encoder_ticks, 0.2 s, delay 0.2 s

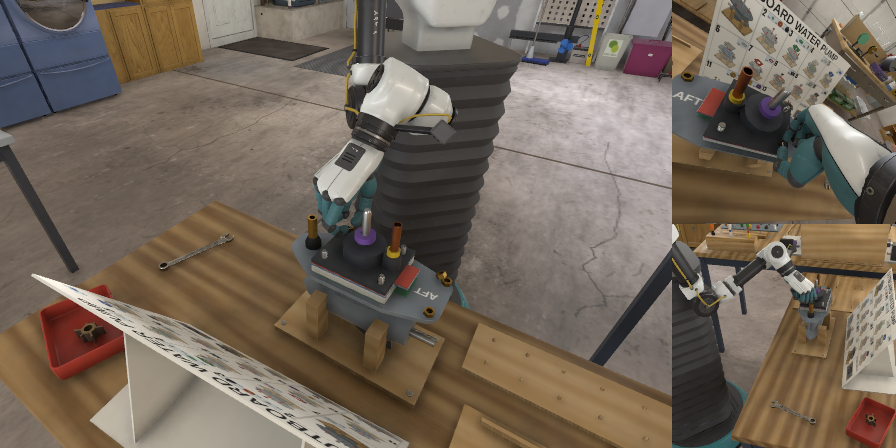R joints 11 4 104 -27 -93 52, 443 -337 194, 0 0 -100, 52 -86 0, 2, tips 18 34 105, 18 58 108, 7 44 71, -10 40 63, -21 39 57. Torso joints 450. Base. Camera 891 -458 562, -77 18 -61, 21 98 1
2169,2089,3230,1735,989,2640,2,18,34,105,18,58,108,7,44,71,-10,40,63,-21,39,57,450,0,0,2048

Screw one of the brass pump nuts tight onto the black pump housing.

2223,2053,3146,1635,908,2814,5,19,32,105,19,61,108,7,44,72,-9,40,64,-22,39,58,450,0,0,2048
